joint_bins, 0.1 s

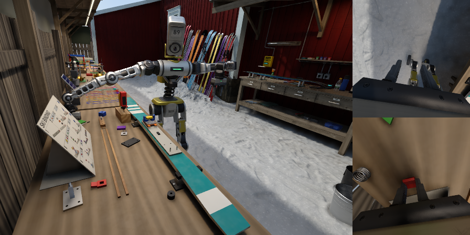R joints 48 75 -119 15 -9 62 105, 230 -768 17, 21 -1 -98, 6 100 0, 23. L joints 105 59 -97 121 -80 91 -118, 370 223 234, 0 0 -100, 0 -100 0, 50. Torso joints 457. Base. Camera 1368 -633 515, -83 43 -36, 44 90 6

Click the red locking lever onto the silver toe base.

137 133 126 136 120 126 131 0 128 128 128 128 128 128 128 116 128 128 128 128
